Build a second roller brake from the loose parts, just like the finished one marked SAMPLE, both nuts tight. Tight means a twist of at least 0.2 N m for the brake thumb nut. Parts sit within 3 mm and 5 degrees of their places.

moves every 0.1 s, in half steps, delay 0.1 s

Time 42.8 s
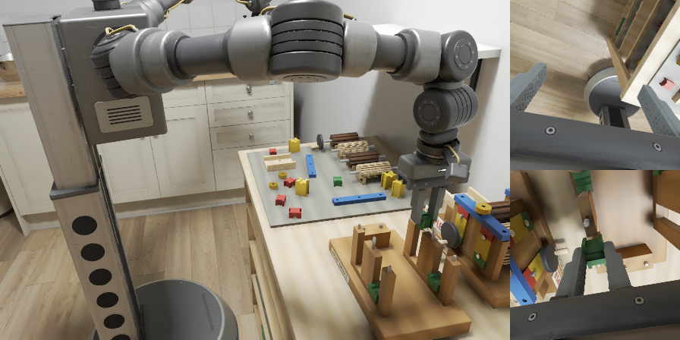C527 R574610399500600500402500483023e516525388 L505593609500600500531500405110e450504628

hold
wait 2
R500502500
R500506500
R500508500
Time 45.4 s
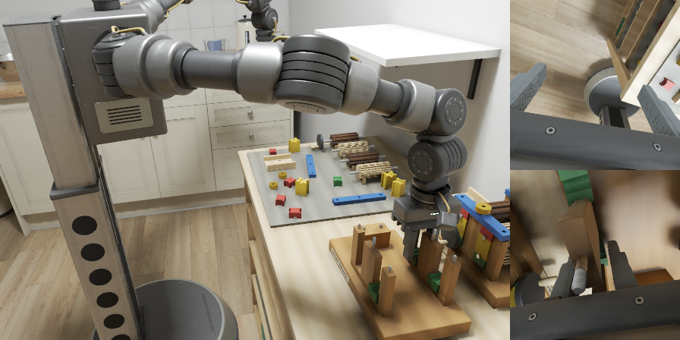C527 R574631399500600500402500482031e519537391 L505593609500600500531500405110e450504628

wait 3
R500480500
R500458500
R500430500
R498416499
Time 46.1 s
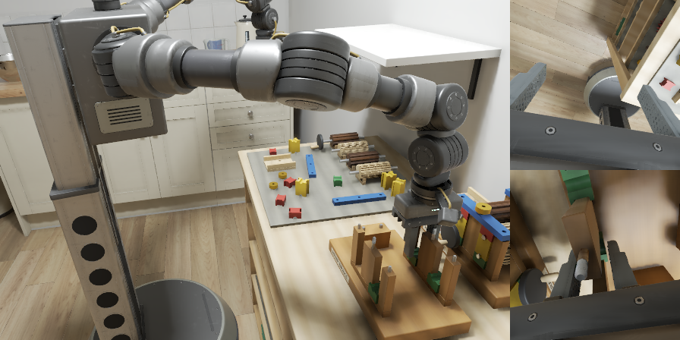C527 R575628399500600500402500482031e518535390 L505593609500600500531500405110e450504628

R498406499
R497408505500500500503
R491428536508504502500
R481454569516506504500
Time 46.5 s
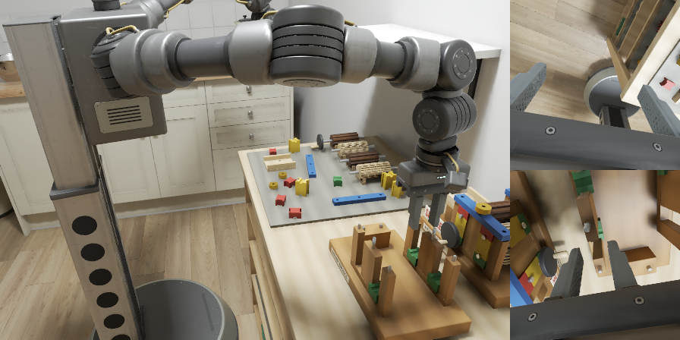C527 R574610399500600500402500482031e516525388 L505593609500600500531500405110e450504628

R474484601525510504500e494496490
R471506622531510504500e494512486
R466522631533512505500e495526484
R465528632534512504500
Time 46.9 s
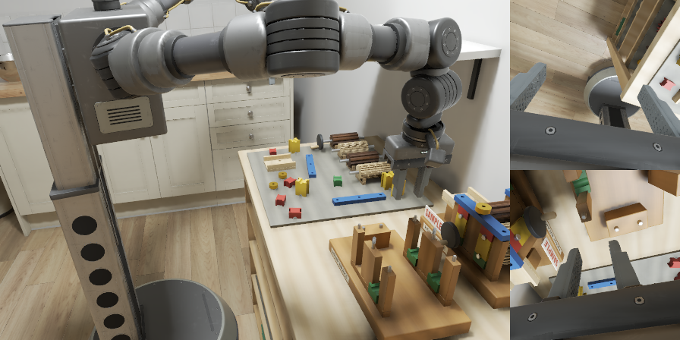C527 R570605417499599515401501488034e515524386 L505593609500600500531500405110e450504628

R466532631534512504500
R469534630535512502500
R469538630535512502500
R469538630536510500500
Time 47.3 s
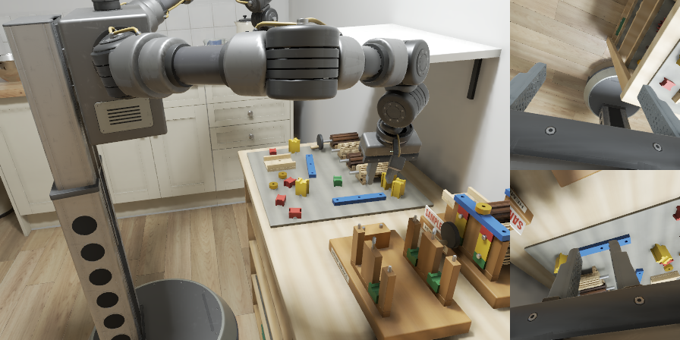C527 R564611442499593536400500496034e515532384 L505593609500600500531500405110e450504628

R470536628534510499500e506550505
R470534628534512499500
R468534627534512499500
R469536621534512499500
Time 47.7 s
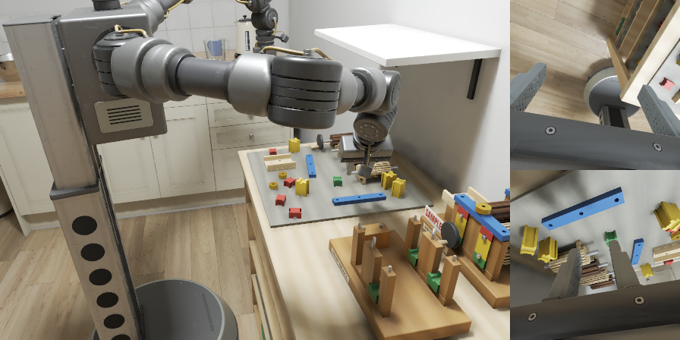C527 R557619471503582557400500504034e516545386 L505593609500600500531500405110e450504628

R476544598528510498500
R483550570519506498500
R491552536510504498500
R497546514
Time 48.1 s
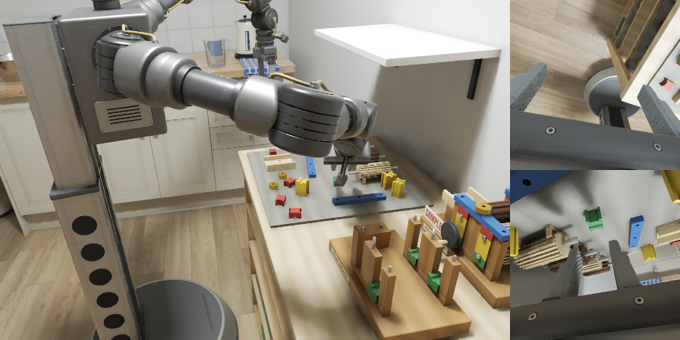C527 R553627488506572569400500510034e517556390 L505593609500600500531500405110e450504628

R500532500e500514504
hold
hold
L500498500
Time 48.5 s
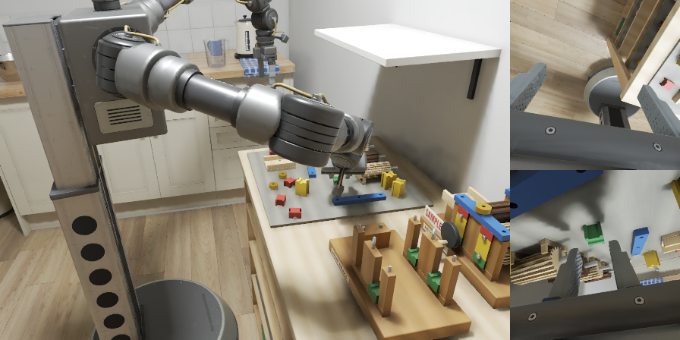C527 R553633489507571570401500510034e517558391 L505593609500600500531500405110e450504628

hold
R501506507
R501516516
R502526523500502500500
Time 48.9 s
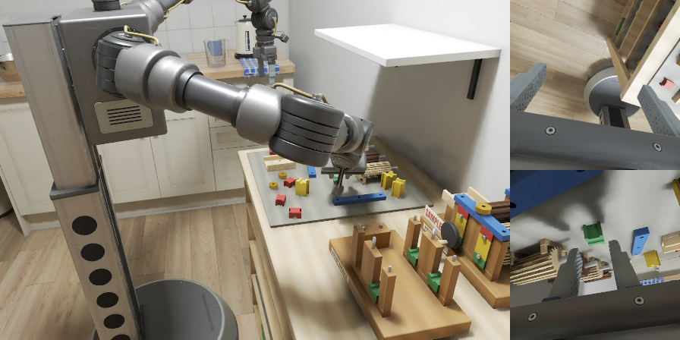C527 R553633490507571570401500510034e517558391 L505593609500600500531500405110e450504628

R503528526
R503528526
R503524526
R502520519
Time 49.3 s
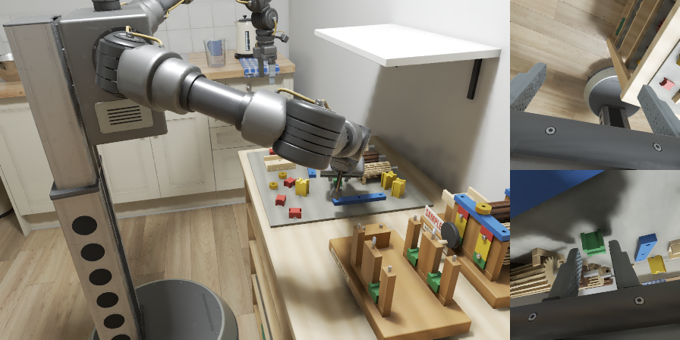C527 R553639495508571570401500511034e519562396 L505593609500600500531500405110e450504628

hold
hold
hold
R498498499500500500466
hold
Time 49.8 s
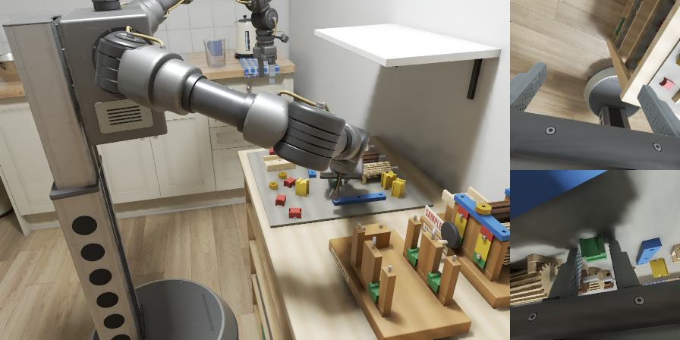C527 R553641496508571570401500511034e519564399 L505593609500600500531500405110e450504628

R500500500
hold
hold
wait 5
R500480500
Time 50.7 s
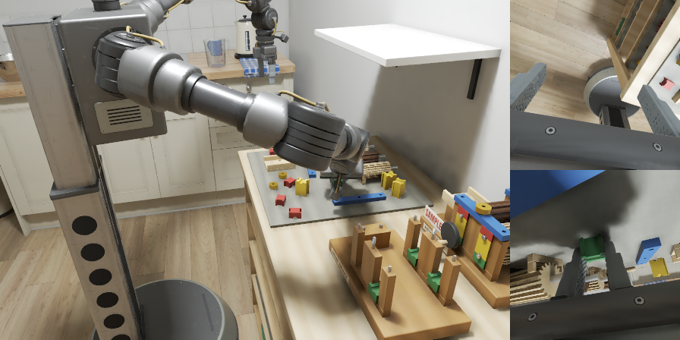C527 R553641496508571570401500511023e519564399 L505593609500600500531500405110e450504628

R500458500
R500430500
R494420495e500452478
R474424471e488452456
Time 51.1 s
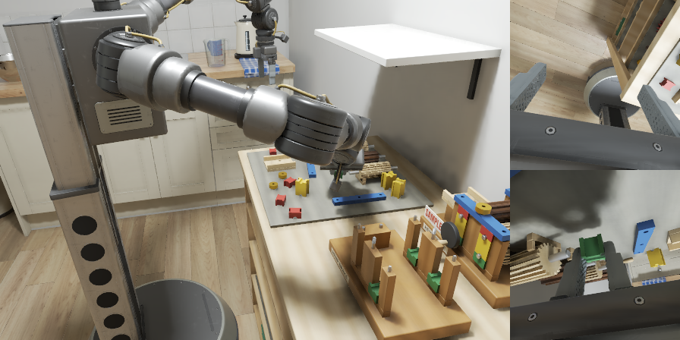C527 R553631496508571570401500512023e519560397 L505593609500600500531500405110e450504628

R448446443e469462428
R427472419e447478404
R419490408e436486401
R415500406e427492403
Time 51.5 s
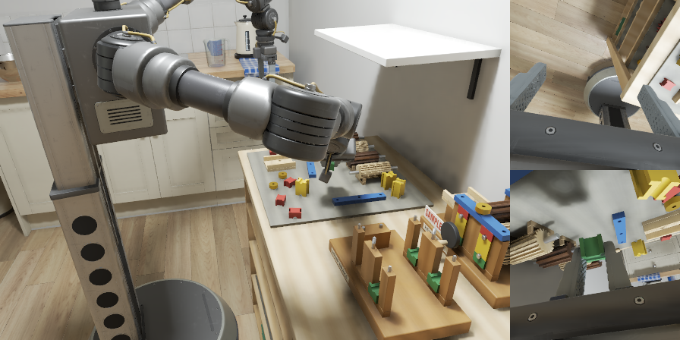C527 R541622482509571570401500512023e511552380 L505593609500600500531500405110e450504628

R420504413e428490415
R439520434
R463540462
R484562483
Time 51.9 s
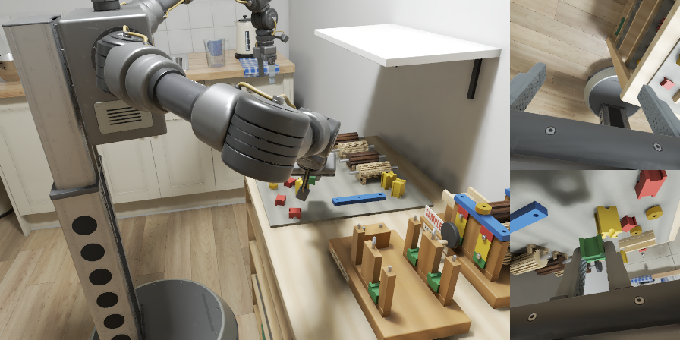C527 R529624469508571570401500512023e501551368 L505593609500600500531500405110e450504628

R496570494
R500564500
R500550500
R500528500
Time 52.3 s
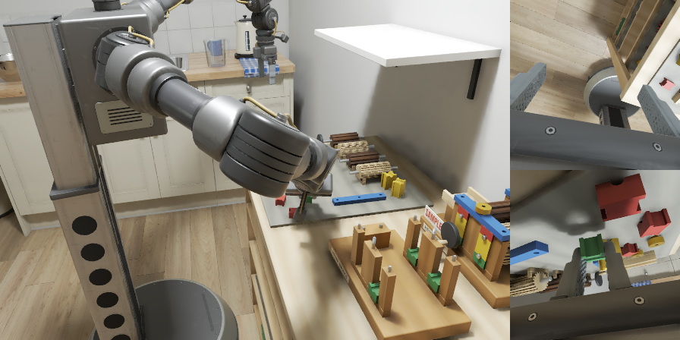C527 R528637468508571570401500511023e500557369 L505593609500600500531500405110e450504628

R500512500
hold
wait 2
R500500500
R500504500
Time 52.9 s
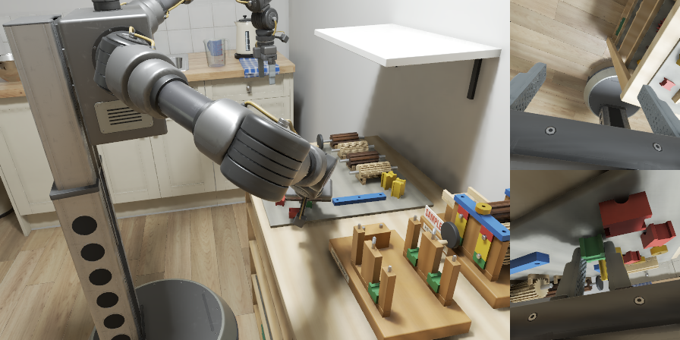C527 R528639468508571570401500511023e500559369 L505593609500600500531500405110e450504628

R500508500
R500510500
R500508500
R500500500
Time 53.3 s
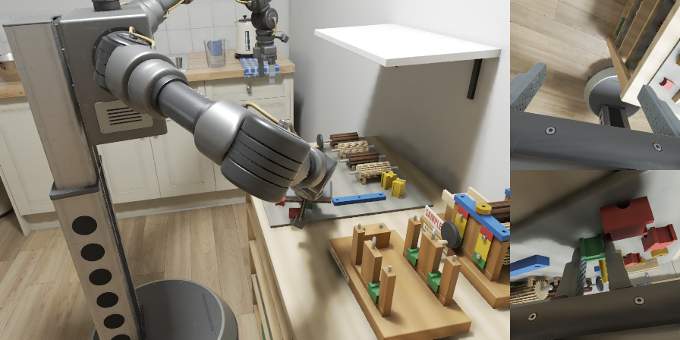C527 R528641468508571570401500511023e501559370 L505593609500600500531500405110e450504628

hold
hold
hold
hold
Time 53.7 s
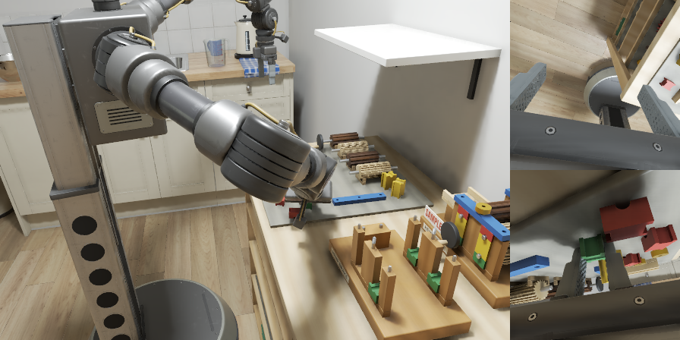C527 R528641468508571570401500511023e501559370 L505593609500600500531500405110e450504628

hold
R500500500500500500510
hold
hold
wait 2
